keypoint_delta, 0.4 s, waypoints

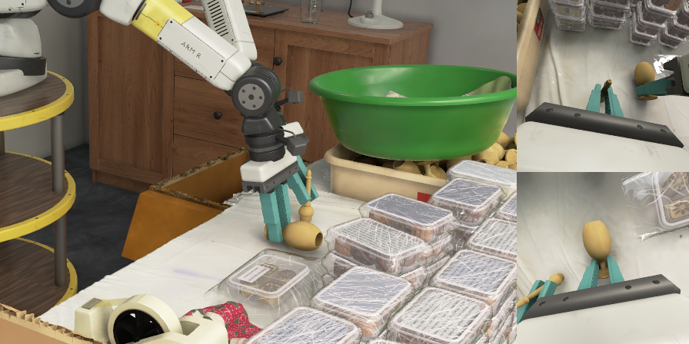R 68 602 1422, 21 98 0, -56 12 -82, 21. L 121 573 1532, 49 73 -48, -69 -1 -72, 12. Camera 1352, 2 33 94, 100 -5 0

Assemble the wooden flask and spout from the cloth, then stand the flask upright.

R458459500557476482570479485 L503426488482507499479509490
